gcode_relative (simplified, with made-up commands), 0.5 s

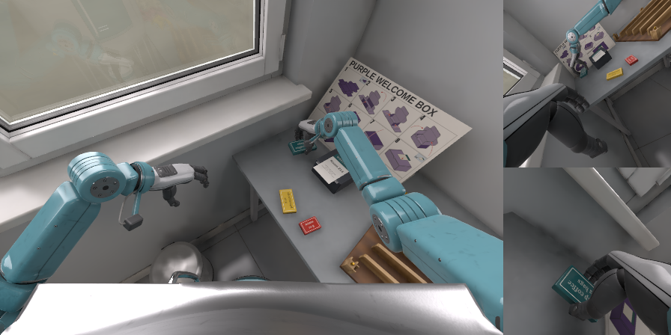R 612 -193 843, 0 0 -100, 95 31 0, 49, tips 16 11 124, 21 75 125, 4 75 125. L 357 163 945, 4 -5 -100, -64 76 -7, 72, tips 15 -4 124, 21 -90 125, 4 -90 125. Base. Head 0 56. Camera 115 0 1426, 56 0 -83, 0 -100 0

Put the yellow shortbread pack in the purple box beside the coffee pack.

T1 G91 G1 X-62.1 Y-18.9 Z73.0 A0.3 B-0.7 C9.2 S34.4
T2 G91 G1 X13.3 Y-69.1 Z-14.5 A1.1 B0.7 C-10.5 S71.3
